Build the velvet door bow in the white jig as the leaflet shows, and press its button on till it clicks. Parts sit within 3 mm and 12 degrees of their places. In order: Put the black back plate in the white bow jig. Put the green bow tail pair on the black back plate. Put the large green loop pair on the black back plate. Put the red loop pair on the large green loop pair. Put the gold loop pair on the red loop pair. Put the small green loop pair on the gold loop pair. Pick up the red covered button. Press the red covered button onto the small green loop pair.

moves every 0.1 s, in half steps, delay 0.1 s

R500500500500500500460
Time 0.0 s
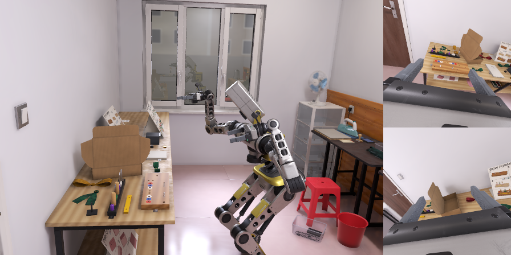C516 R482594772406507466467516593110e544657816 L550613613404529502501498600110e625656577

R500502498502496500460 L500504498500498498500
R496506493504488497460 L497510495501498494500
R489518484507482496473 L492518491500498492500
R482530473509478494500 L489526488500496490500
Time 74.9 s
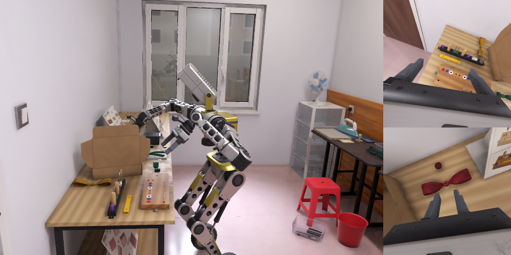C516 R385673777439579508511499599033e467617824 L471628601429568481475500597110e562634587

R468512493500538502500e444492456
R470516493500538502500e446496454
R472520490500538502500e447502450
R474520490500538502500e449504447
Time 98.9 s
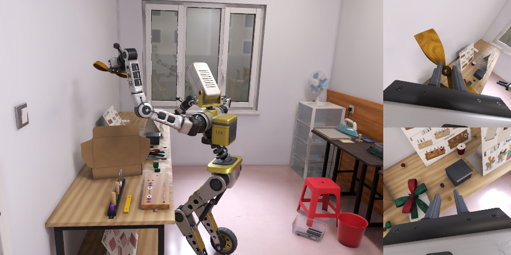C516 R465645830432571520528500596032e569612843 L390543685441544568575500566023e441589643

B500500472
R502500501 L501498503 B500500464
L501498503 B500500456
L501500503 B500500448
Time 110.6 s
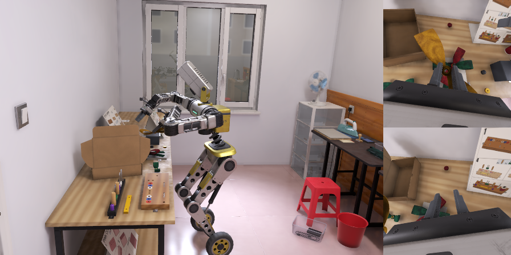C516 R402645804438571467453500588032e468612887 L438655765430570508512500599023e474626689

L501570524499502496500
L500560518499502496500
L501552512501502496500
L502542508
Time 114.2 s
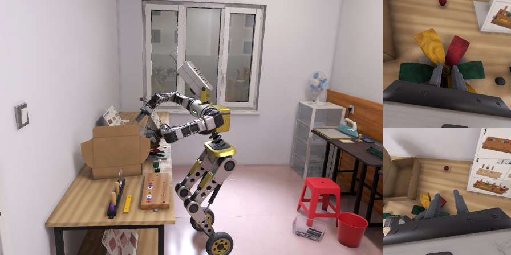C516 R402645804438571467453500588032e468612887 L420689778434574509514500599023e473641703

L498512500
L498510500
L500506500
hold
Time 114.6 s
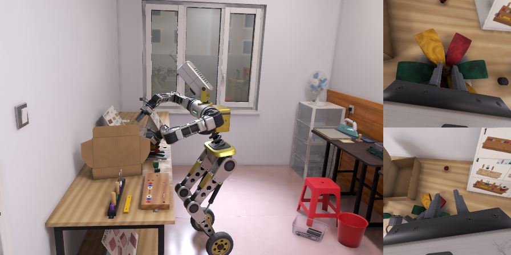C516 R402645804438571467453500588032e468612887 L420692778434574509514500599023e474642704

hold
L498502500500498500510
L498502500500498500508
L500500500
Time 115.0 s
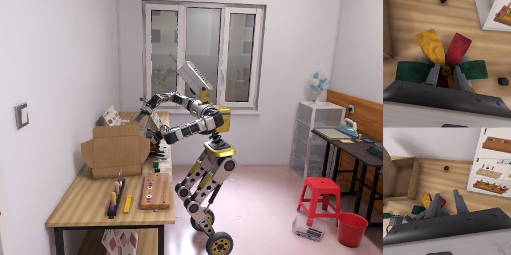C516 R402645804438571467453500588032e468612887 L420692778433574508513500599033e474643704

L500480500
L500456498
L509440484499498494500
L518434463497496486500
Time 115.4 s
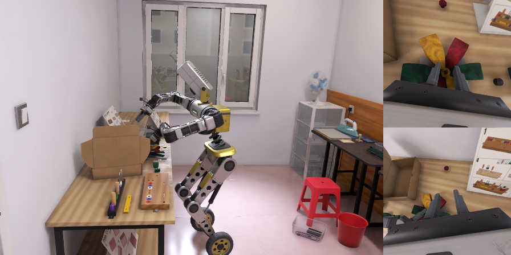C516 R402645804438571466453500588032e468612887 L421686778434575508513500599031e473640703

L526434443497494486500
L532438427499492488500e508458439
L537444418500492492500e518464428
L540448413499492494500
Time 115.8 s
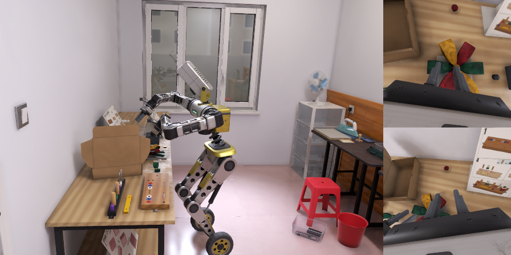C516 R402645804438571466453500588032e468612887 L427671764441580505508500600031e473632693

L541454411499492494500
L541456409499494494500
L540460407499494496500
L540460407500492498500
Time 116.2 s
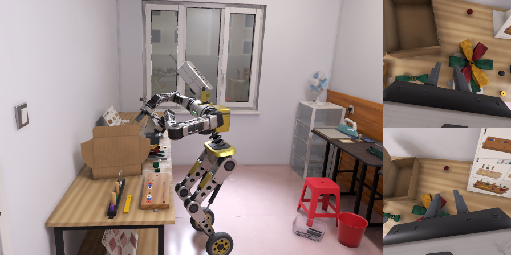C516 R402645804438571466453500588032e468612887 L436661745443582502503500600031e481627676

L540464407500492498500
L540466407500494498500
L540466405500494498500
L537468403500492498500e594474437
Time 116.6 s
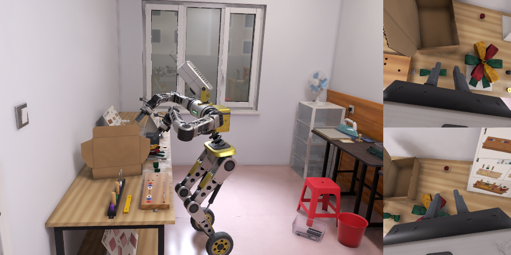C516 R402645804438571466453500588032e468612887 L445653724444583499498500600031e496623660

L537472403498492500500
L539472403498492502500
L539474401500492500500
L537476401500492500500
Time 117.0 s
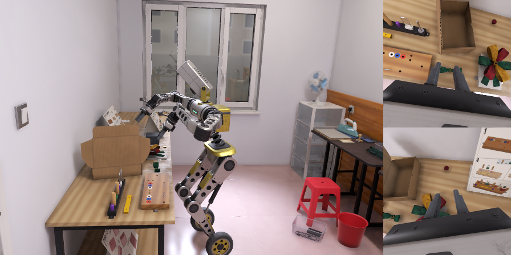C516 R402645804438571466453500588032e468611887 L454646703443582495492500600031e519618647

L537478401498492502500
L537478401499492504500
L535480402499492504500
L534482400499492504500
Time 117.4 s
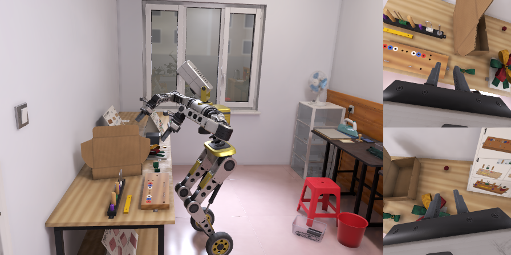C516 R402645804438571466453500588032e468611887 L462641681442581492486500599031e547616644

L533484402499492506500e596490523
L530486407499490506500e580496525
L526490416497490507500e563494525
L522490425497492507500e554492522
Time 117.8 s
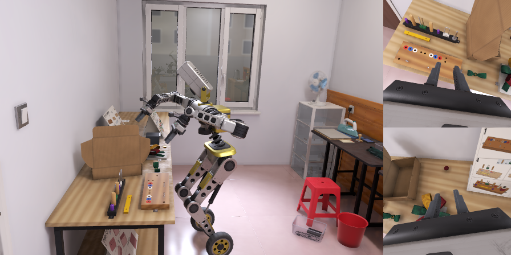C516 R402645804438571466453500588032e468612887 L469638660439578488480500598031e569613649

L518494436498492509500e541500519
L515494447496490511500e535500519
L508496463496490509500
L504498481497492507500
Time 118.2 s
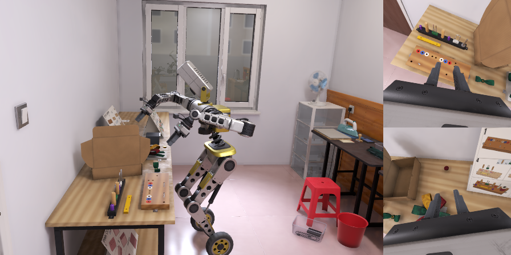C516 R402645804438571466453500588032e468612887 L473636647435574482473500596031e578613653

L502500491499496504500
hold
L500500500
hold
R500500498500500500519
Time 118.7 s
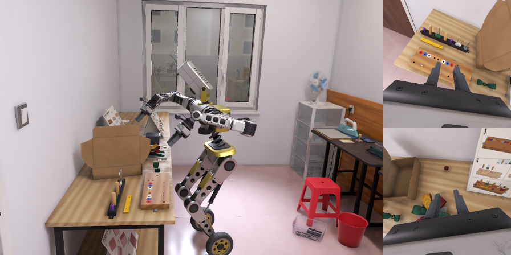C516 R402645804438571466453500588032e468612887 L473636645433572480471500596031e581612655

R509508484502494500500
R519518465502486498500
R529526446502480498500
R537532430502476498500
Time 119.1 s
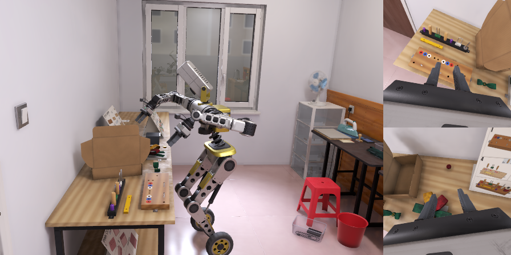C516 R404647800440572464448500586051e466611886 L473636645433572480471500596031e581612655

R543538418503474497500
R545542412502472498500
R549542411502470500500e448498450
R549542411502468500500e448496444
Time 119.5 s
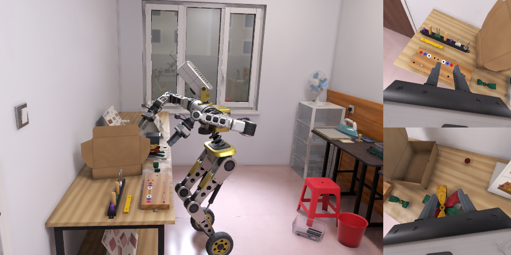C516 R413655783450573454433499574051e456612878 L473636645433572480471500596031e580612655

R549540411502468498500e447506438 Le502500502
R550540413502470498500e449512432
R552542412500470500500e452516427
R552544412502470500500e455522422
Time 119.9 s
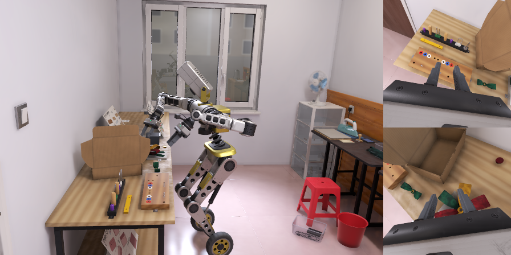C516 R424664763462574445417499556051e445612865 L473636645433572479471500596031e580613655

R550542413502470498500e461520421 Le500494500
R550542415500470498500e469520417
R549542419500470500500e475524419 L500500500500500502500
R547542426500472500500e482524422
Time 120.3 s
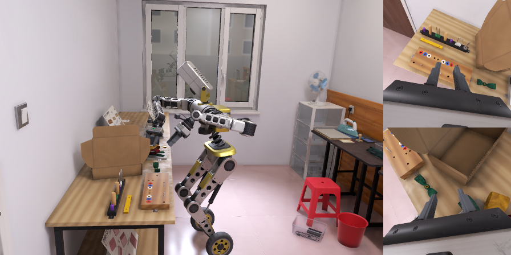C516 R436674744477575439406500535051e436617847 L473636645433572480471500596031e580612655

R541540435500476498500
R534538443500478498500
R528534453500482500500
R522534462500484500500
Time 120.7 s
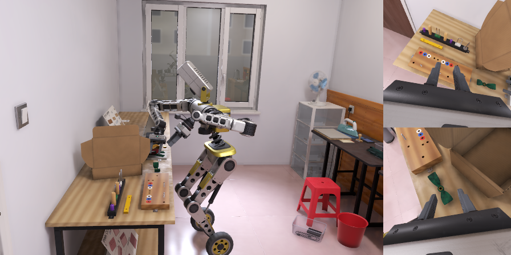C516 R445683729489576435401500516051e433622831 L473636645433571480471500596031e581612655

R514530472500486500500
R508526482500490500500
R504514491
hold
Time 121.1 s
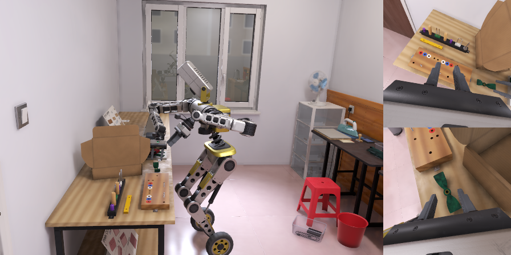C516 R449689722496576435400500506051e433626824 L473636645433571480471500596031e581612655

R500500500
hold
hold
R500514490500498500500e500502490
R499528480e502512475
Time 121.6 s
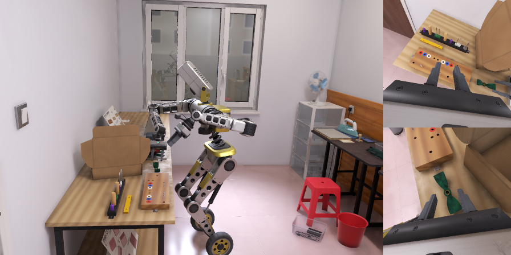C516 R449690721496576435400500506051e433626824 L473636645433571480471500596031e581612655

R500532475e504522474
R501532477e505522476
R502532481498500500500
R501528485
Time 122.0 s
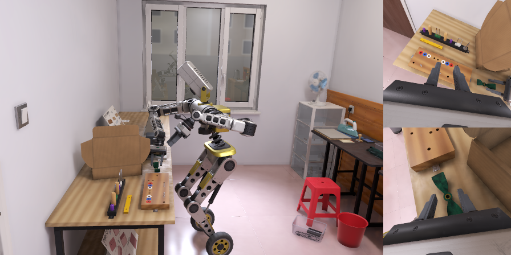C516 R449698716497576435400500505051e434630818 L473636645433571480471500596031e581613655

R500522492
R502516498
R500510500
hold
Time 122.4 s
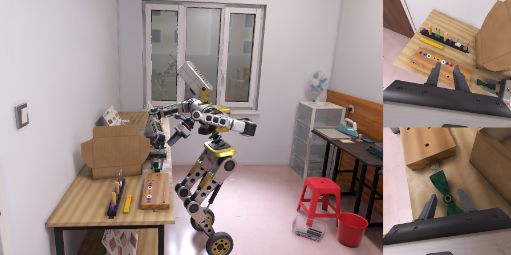C516 R449702715497575434400500505051e435634816 L473636645433571480471500596031e581613655

hold
R500500500
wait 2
R500500500500500500460
R500500500500500500460
R500500500500500500460
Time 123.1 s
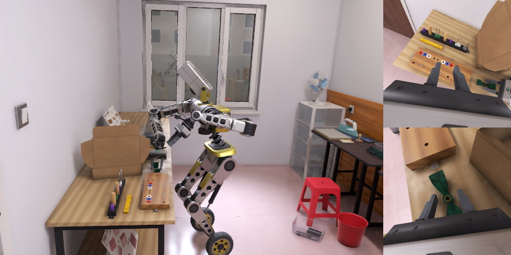C516 R449702715497575434400500505033e435634816 L473636645433571480471500596031e581613655

R500500500500500500476
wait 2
R500488500
R500466500
R500446508502498500500e490454509
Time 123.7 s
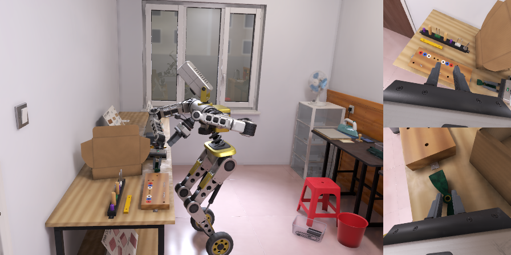C516 R449702715497575434400500505023e435634816 L473636645433571480471500596031e581613655

R501434520502496500500e489440515
R499434539502496500500
R494440563502496500500
R489448578
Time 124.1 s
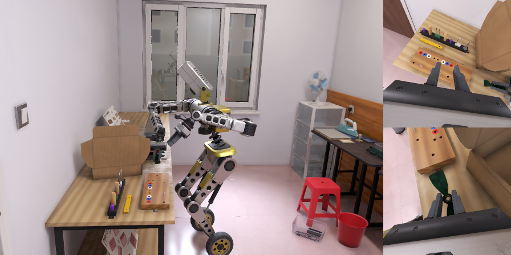C516 R449688719498576435400500503023e433623821 L473636645433571480471500596031e581612655

R485456588502498500500e510450588
R482464590e517454593
R478468591502502500500e526466595
R474474594e535472599
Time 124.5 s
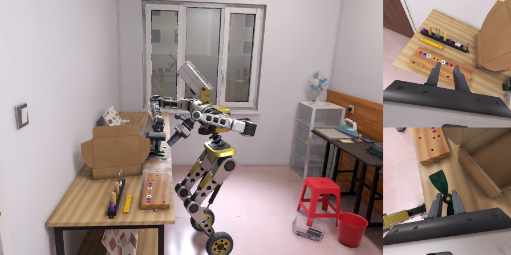C516 R446678738499576435400500502023e434612841 L473636645433571480471500596031e581613655

R472480595502502498500e543478599
R474486594500504498500e553488595
R475490596500504500500
R476492594500504500500
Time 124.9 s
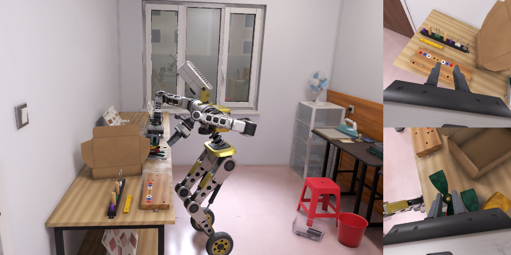C516 R440673759498576435400500504023e444608863 L473636645433571480471500596031e581613655

R479498587500506500500
R483506580500506500500
R487510571500506500500
R491514560500506500500
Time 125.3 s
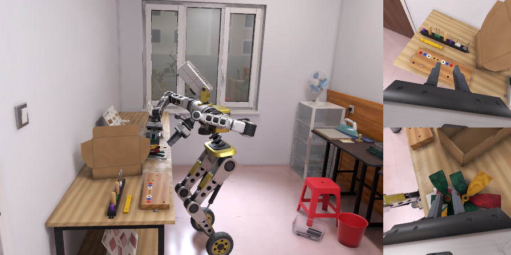C516 R435672778494576435400500508023e459612880 L473636645433571480471500596031e581613655

R493520549500506500500
R495524534500506498500
R496524519500506500500
R498518509500504500500
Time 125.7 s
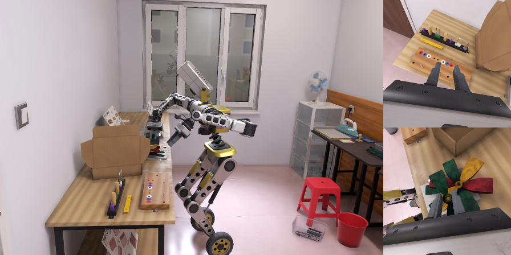C516 R434676789492576435401500513023e468615887 L473636645433571480471500596031e581613655

R501508504
hold
R500500500
hold
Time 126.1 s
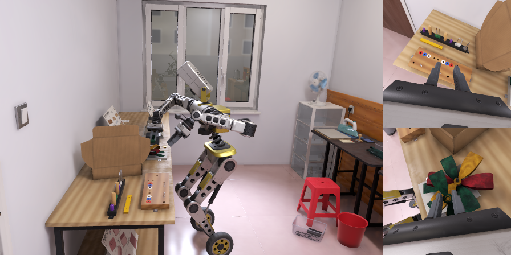C516 R434678790491576435401500515023e469616888 L473636645433571480471500596031e581613655

hold
R485504481e474486485
R471508464500502500500
R463510457
R465512457498502502500
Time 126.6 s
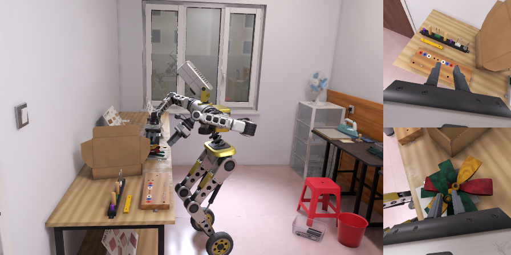C516 R430679785491576435401501515023e463614884 L473636645433571480471500596031e581612655

R468514460498502502500
R474514469
R483516479500502500500
R491516488
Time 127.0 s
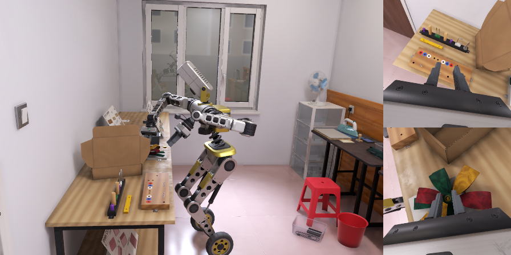C516 R423683777489575435401500516023e453613876 L473636645433571480471500596031e581613655

R495510495
hold
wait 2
R500502500
R500504500
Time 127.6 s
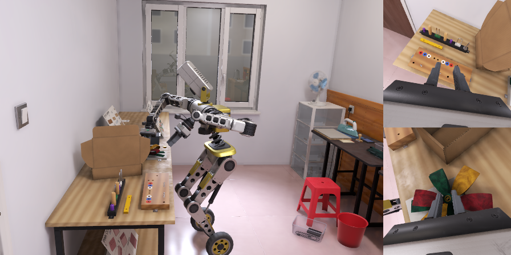C516 R422684776489575435401500517023e451614874 L473636645433571480471500596031e581613655

R500508502
R500510502
R500510500
R500510498
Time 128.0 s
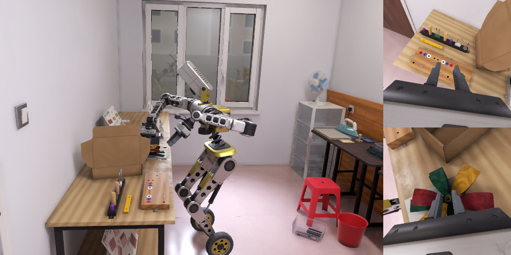C516 R422686776489575435401500517023e451615873 L473636645433571480471500596031e581613655

R500512500
R500512500
R500510500
R500510500
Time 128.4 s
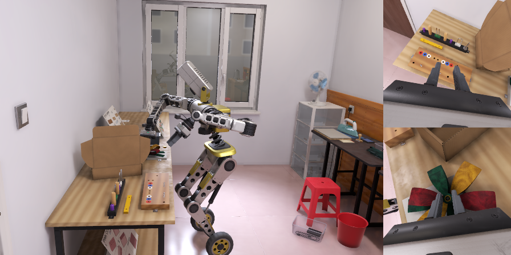C516 R422688776489575435401500517023e451615873 L473636645433571480471500596031e581613655

R500510500
R500506500
hold
R500502500
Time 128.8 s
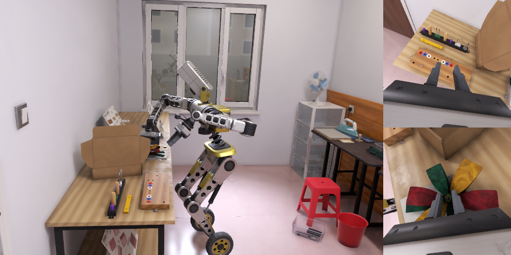C516 R422690776489575435401500517023e450616872 L473636645433571480471500596031e581613655

hold
R500502500500500500510
R500502500500500500508
hold
hold
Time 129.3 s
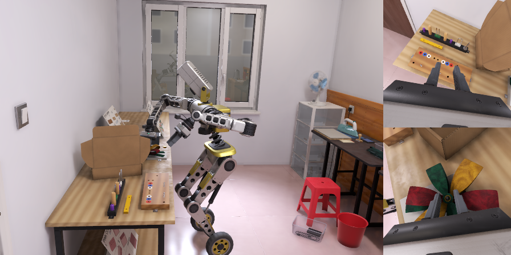C516 R422691776489575435401500517031e450616872 L473636645433571480471500596031e581613655

R500496498
R500478498e502484502
R498456500500502500500
R482442500496510501500
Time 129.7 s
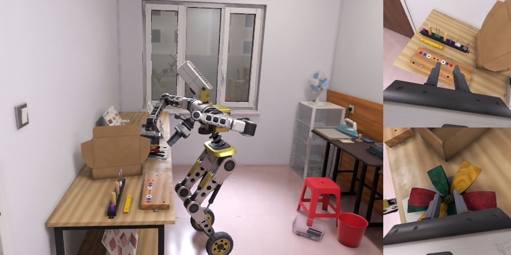C516 R422687776489575435401500517031e450615872 L473636645433571480471500596031e581612655

R461440499494520501500
R434452497495528503500
R413470495495532503500
R403484496495534503500e477492472
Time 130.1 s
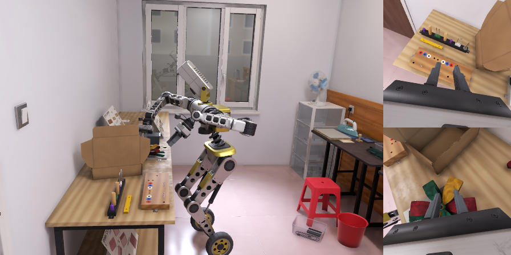C516 R411676776477573435406499533031e452611874 L473636645433571480471500596031e581612655

R399492497495534503500e474492467
R399498499495536505500
R402504500497536505500
R405510499497536503500
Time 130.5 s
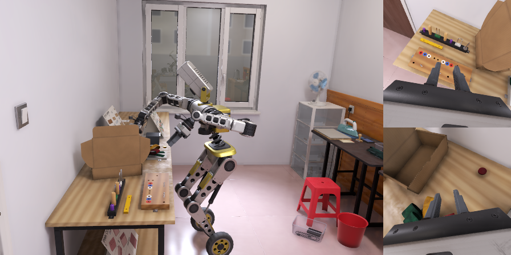C516 R389675775458569441418499557031e446611867 L473636645433571480471500596031e581613655

R407514499498536502500
R410516500498534502500
R416518501498534500500e472518449
R425522503498534500500e477520446
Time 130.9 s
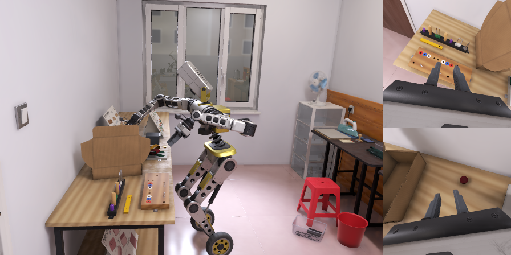C516 R369678775444568453435499576031e440615857 L473636645433571480471500596031e581613655

R435524503500532502500e480524449
R447528502500528500500e485524454
R459526501500524500500
R469524501500520500500
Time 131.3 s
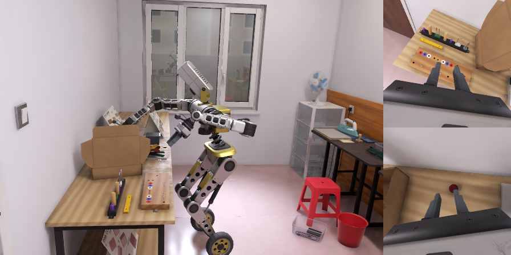C516 R355683775435568467454500589031e436619846 L473636645433571480471500596031e581613655

R478524501500518500500
R484520500500514500500
R490516500500510500500
R494510501
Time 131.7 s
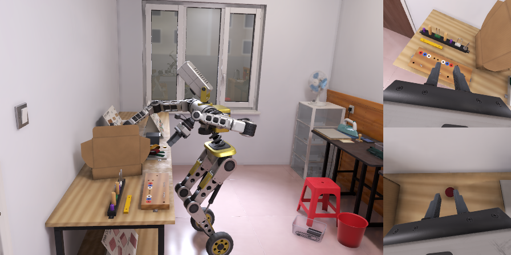C516 R351688775431568475466500594031e434624839 L473636645433571480471500596031e581613655

hold
hold
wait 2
R489512496500500500529
R478526495
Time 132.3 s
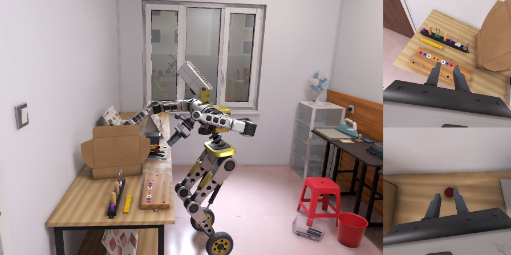C516 R350688775431568476467500594031e434625838 L473636645433571480471500596031e581613655

R475534491
R476532493
R480530494
R485528495
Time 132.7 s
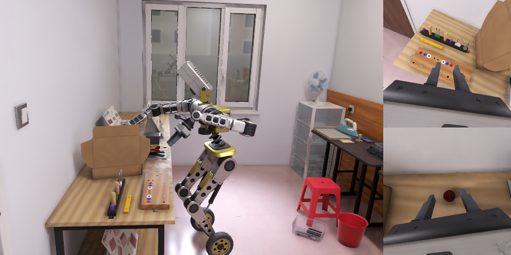C516 R345695774431568476467500594060e434629830 L473636645433571480471500596031e581613655

R491524498
R496518499
R498510500
hold
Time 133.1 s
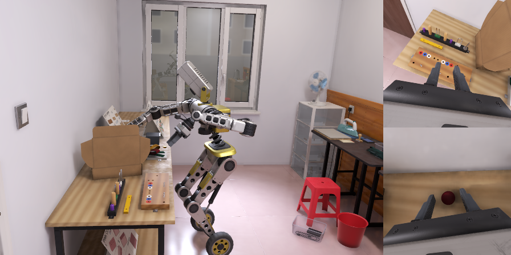C516 R343700773431568476467500594060e434633825 L473636645433571480471500596031e581613655

hold
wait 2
R500500500500500500460
R500500500500500500460
R500500500500500500460
